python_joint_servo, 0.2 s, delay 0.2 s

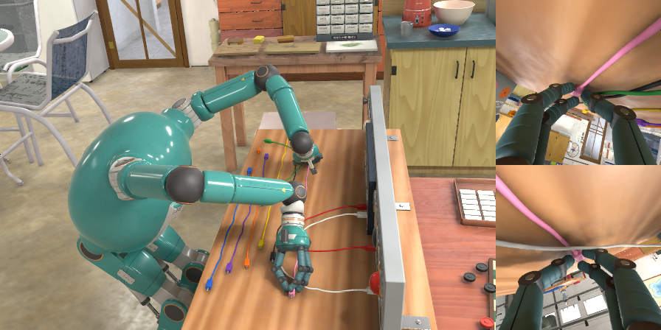R joints 140 69 -118 92 76 -96 67, 592 -418 840, 8 -73 -68, 93 -19 31, 7, tips 0 -14 145, 12 13 147, -12 6 147. L joints 145 45 -119 91 99 -104 90, 539 239 839, -3 74 -67, -91 -30 -29, 4, tips 0 12 145, 12 -13 147, -12 -5 146. Torso joints 299. Base. Camera 800 -1381 1717, -25 84 -47, 97 24 -8
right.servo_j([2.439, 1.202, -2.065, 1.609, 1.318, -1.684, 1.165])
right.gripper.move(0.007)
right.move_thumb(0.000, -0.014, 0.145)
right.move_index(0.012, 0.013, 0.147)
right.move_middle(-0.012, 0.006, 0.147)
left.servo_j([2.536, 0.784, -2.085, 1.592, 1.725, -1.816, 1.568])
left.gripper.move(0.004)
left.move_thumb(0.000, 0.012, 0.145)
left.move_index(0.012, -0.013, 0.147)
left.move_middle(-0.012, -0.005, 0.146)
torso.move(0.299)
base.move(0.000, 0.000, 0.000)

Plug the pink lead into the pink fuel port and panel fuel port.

right.servo_j([2.439, 1.204, -2.065, 1.610, 1.318, -1.684, 1.164])
right.gripper.move(0.000)
right.move_thumb(0.000, 0.005, 0.136)
right.move_index(0.012, -0.003, 0.140)
right.move_middle(-0.012, -0.011, 0.139)
left.gripper.move(0.000)
left.move_thumb(0.000, -0.002, 0.139)
left.move_index(0.012, 0.002, 0.141)
left.move_middle(-0.012, 0.001, 0.142)
